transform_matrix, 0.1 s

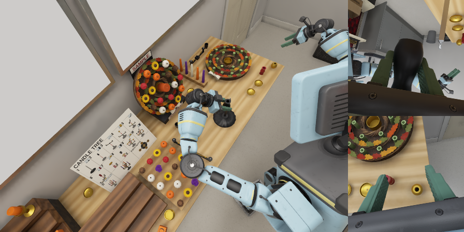R 686 -528 234, 59 28 -76, 42 -91 -1, 60. L 510 98 288, -35 -74 -58, 91 -42 0, 38. Base. Camera 204 515 1113, 44 -16 -88, -52 -84 -11
right matrix: 0.695 0.417 0.586 0.686 0.311 -0.909 0.278 -0.528 0.649 -0.010 -0.761 0.234; gripper: 0.060
left matrix: 0.241 0.907 -0.346 0.510 0.523 -0.422 -0.741 0.098 -0.818 -0.003 -0.576 0.288; gripper: 0.038
base: 0.000 0.000 0.000

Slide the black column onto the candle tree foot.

left matrix: 0.241 0.906 -0.347 0.516 0.522 -0.423 -0.741 0.085 -0.818 -0.002 -0.576 0.287; gripper: 0.000
